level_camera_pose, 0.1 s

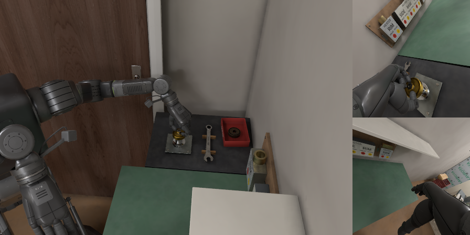R -253 681 381, 0 100 0, 57 0 -82, 96, tips 15 -12 123, 21 106 124, 4 106 125, -13 107 122, -28 104 102. L 15 986 978, -1 100 0, -75 0 66, 15, tips 17 -26 106, 17 -68 108, 6 -44 74, -10 -39 65, -22 -39 59. Base. Camera 1059, 0 68 74, 100 0 0
R437670345500600500557500418096t500500500i500500500m500500500r500500500l500500500 L504746494499600500425500566015t500500500i500500500m500500500r500500500l500500500 B500500500

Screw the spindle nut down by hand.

L504746494500600499402500521014l501500500
